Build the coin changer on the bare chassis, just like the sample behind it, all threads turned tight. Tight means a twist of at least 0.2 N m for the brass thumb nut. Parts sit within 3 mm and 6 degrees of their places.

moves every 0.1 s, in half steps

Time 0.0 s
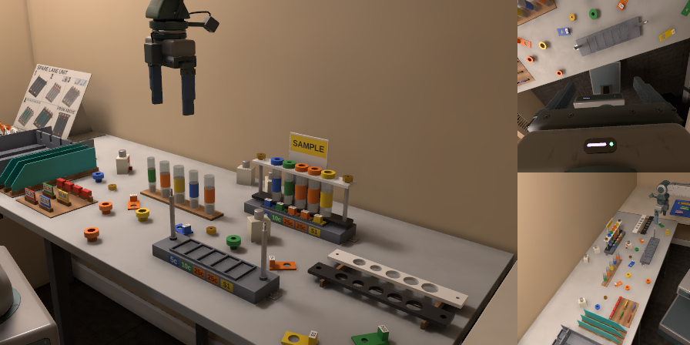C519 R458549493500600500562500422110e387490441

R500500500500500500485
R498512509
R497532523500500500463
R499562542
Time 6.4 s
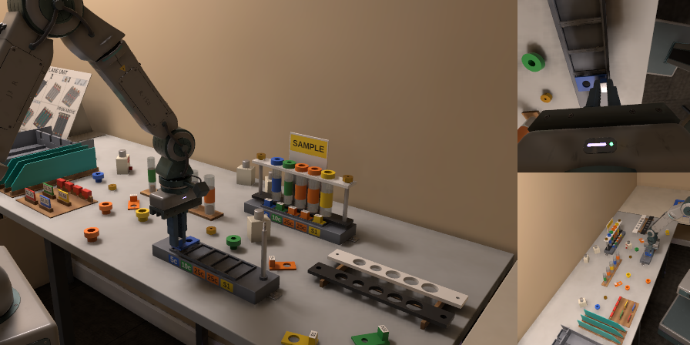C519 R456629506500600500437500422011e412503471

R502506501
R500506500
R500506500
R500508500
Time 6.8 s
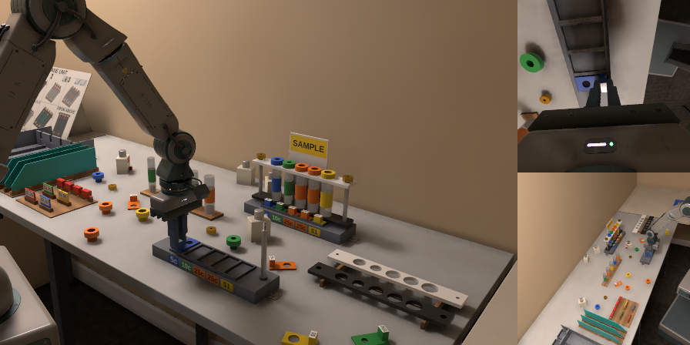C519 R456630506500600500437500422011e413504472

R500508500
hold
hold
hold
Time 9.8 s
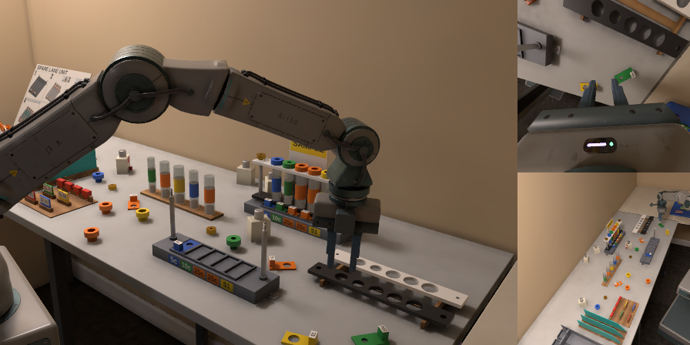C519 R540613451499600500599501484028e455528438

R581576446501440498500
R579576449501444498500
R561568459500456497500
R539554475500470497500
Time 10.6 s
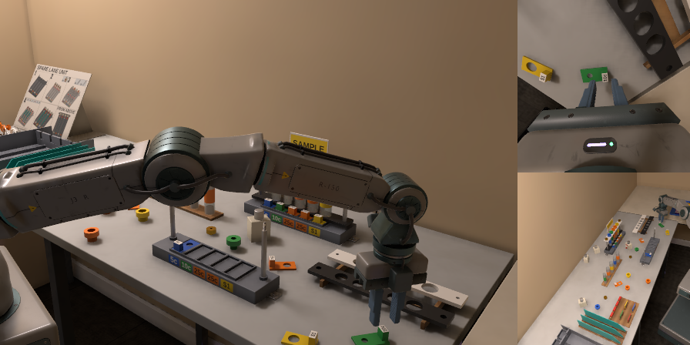C519 R556631440500600500597500524028e470558432

hold
hold
R502514507500498500500
R504528508
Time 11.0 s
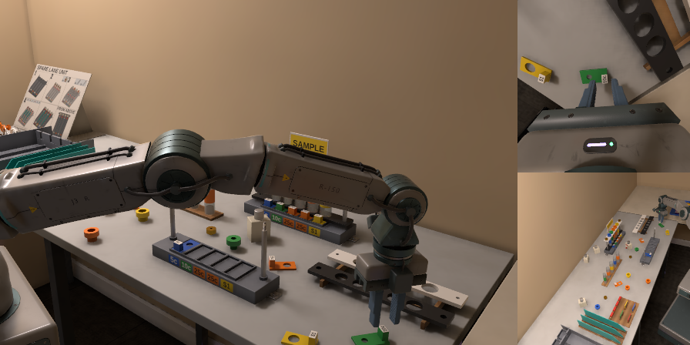C519 R556633441500600500597500525028e470559432

R502536507500498500500
R500530503
R499522502
R500514500
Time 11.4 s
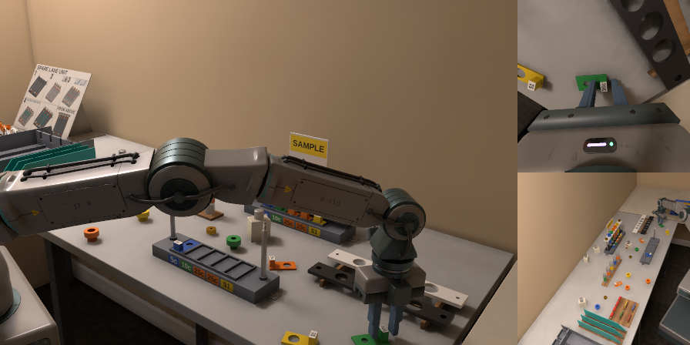C519 R557639441500600500597500525028e471563433

hold
hold
R500498500500500500478
hold
hold
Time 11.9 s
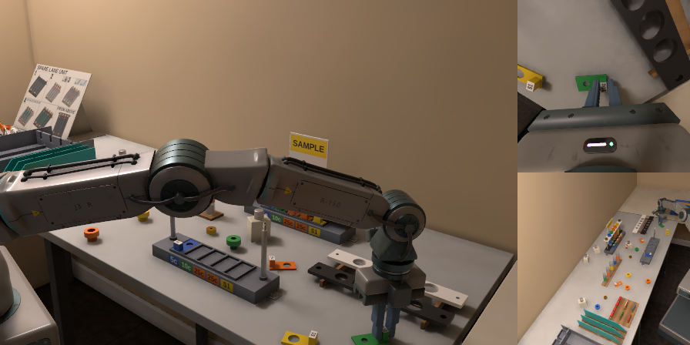C519 R557639441500600500597500525011e471563433

hold
hold
R500500500
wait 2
R495482504500504500500
R486460509500510500500
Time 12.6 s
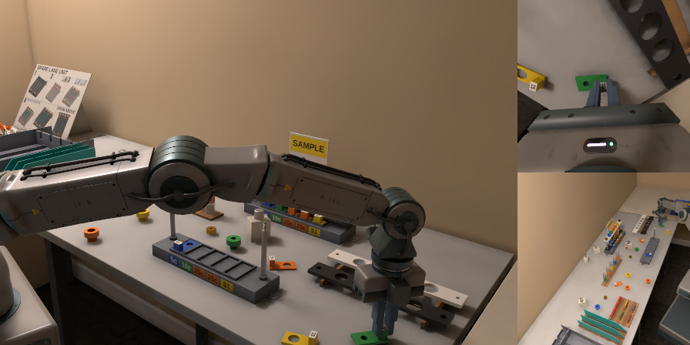C519 R556636442500600500597500523011e470562433

R465432523500526500500
R445416536500542500500
R435406543499550502500
R432406544499552502500
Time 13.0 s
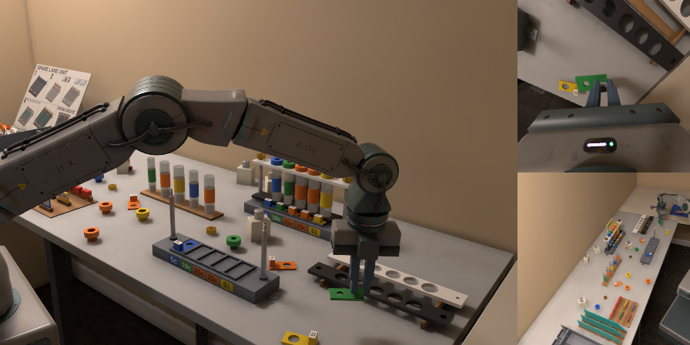C519 R546621448500600500600500497011e462539435

R433408542499552502500
R433408542500552503500
R433410545500552503500
R431414545499554502500
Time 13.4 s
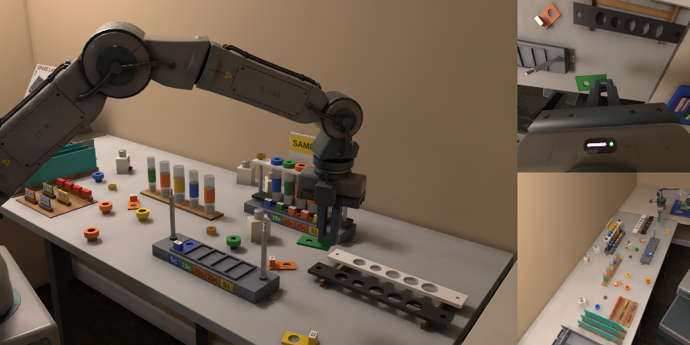C519 R530599459500600500589500454011e448520441

R425418549499558502500
R420426552502562501500
R416450554502566501500
R412474556499568502500
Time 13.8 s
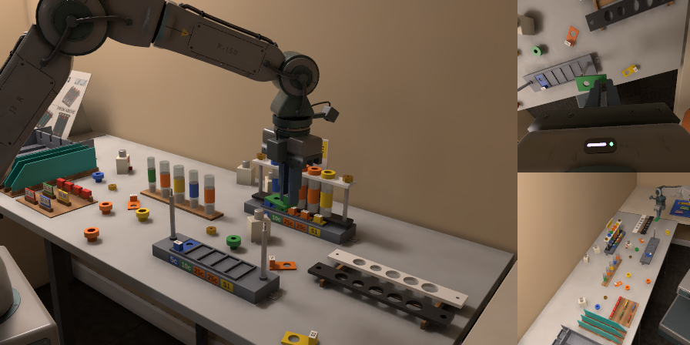C519 R512586470500600501558500418011e432506446

R414508558499568502500
R414538558500568500500
R415558553500568500500
R417568553500564500500
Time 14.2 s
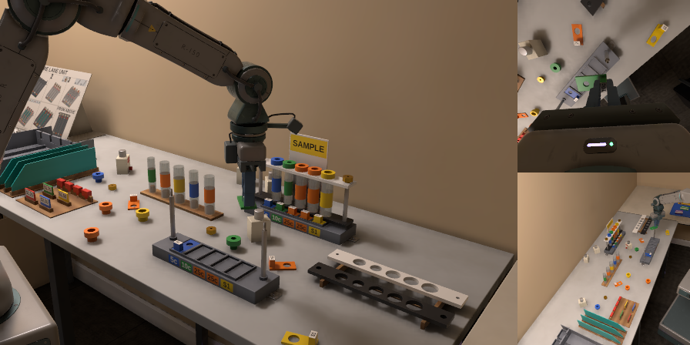C519 R493595482501600500511500401011e419500452

R421576551502562501500
R425580549502560501500
R425580546500558500500
R425582546499558502500e496508535
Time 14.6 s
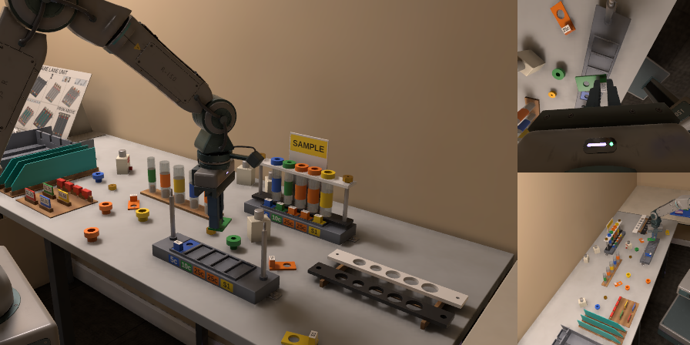C519 R477612492501600500467500405011e415500458

R427582547500558500500
R432580544500554500500
R453560529500536500500
R478538513500518500500
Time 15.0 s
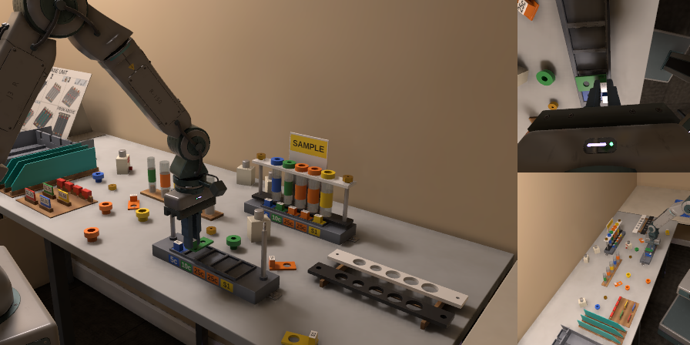C519 R465627500501600499439500421011e415503467

R495518504
hold
hold
hold
hold
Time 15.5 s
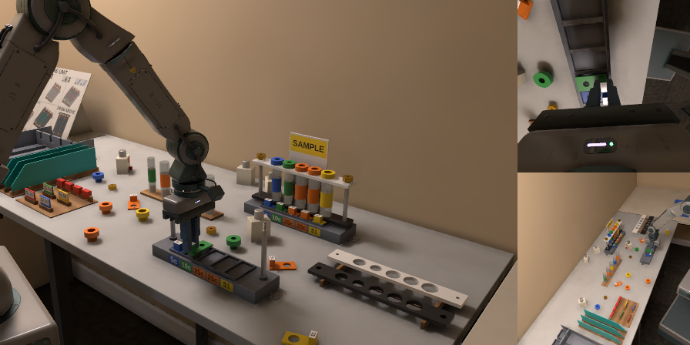C519 R464629500501600500438500422011e416504469

hold
R500500500
R498504499
R498506499498500499500
R500506500
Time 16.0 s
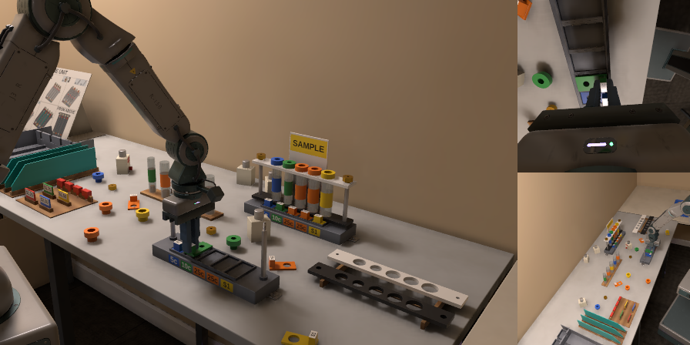C519 R464629500501600499438500422011e416504469

R500506500
R501506498
R500508500
R500508500
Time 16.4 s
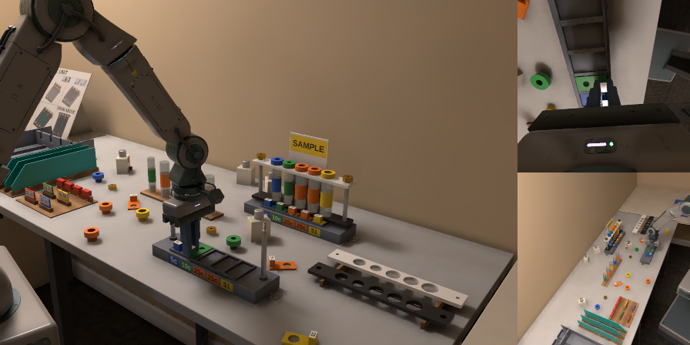C519 R464631500501600499438500422011e416505470

R500506500
hold
hold
R500500500500500500511
hold
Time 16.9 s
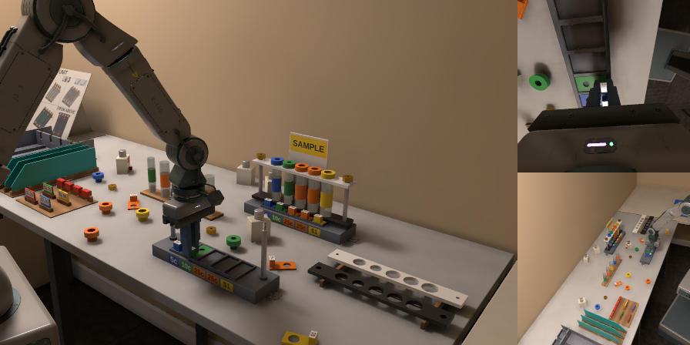C519 R464631500501600499438500422021e417505470

hold
hold
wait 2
R499472502500498500500
R496438505500492500500
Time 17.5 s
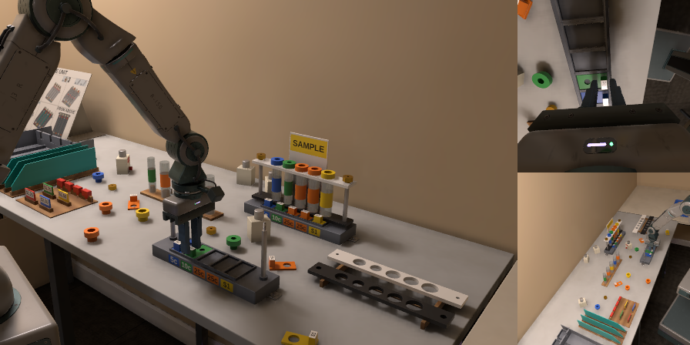C519 R464629500501600499438500421022e416504469

R486410522501472498500
R477396540500452500503
R474388551500440500500
R473388552500436500504
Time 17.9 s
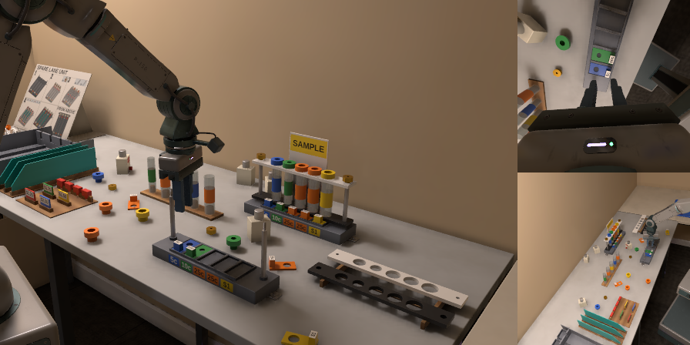C519 R459605509502600500471501404026e405497462

R470392553499434502500
R468400556499432502500
R468416559502430501500
R468430559502428501500
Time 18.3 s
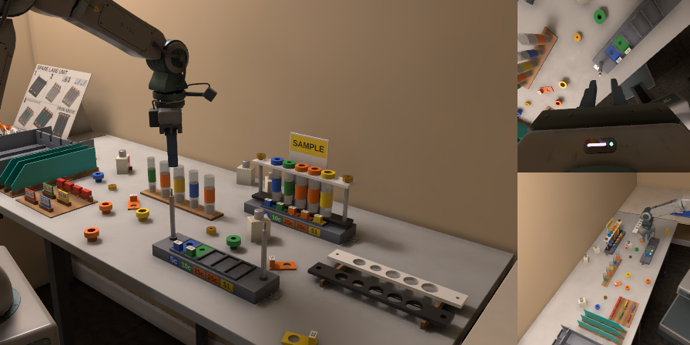C519 R452584521501600501522501402026e399494457

R468444559500426500500
R467456560500426500500
R465468559499428502500
R466476557499428502503
